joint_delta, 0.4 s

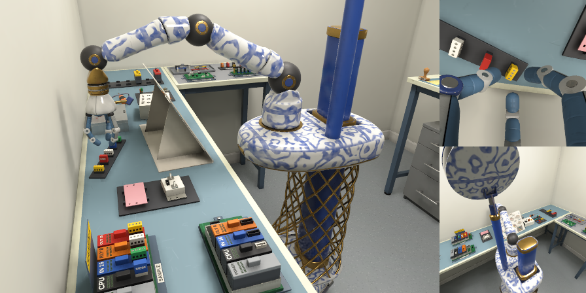R joints 10 55 20 55 -12 72 -68, 674 6 114, 1 8 -100, 29 95 8, 32, tips 0 -24 146, 21 12 147, -21 12 147. Torso joints 581. Base. Camera 616 1037 578, -26 -85 -45, -96 30 0

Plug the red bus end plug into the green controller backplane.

R520575494431494490453501t500500500i500500500m500500500 B500500500
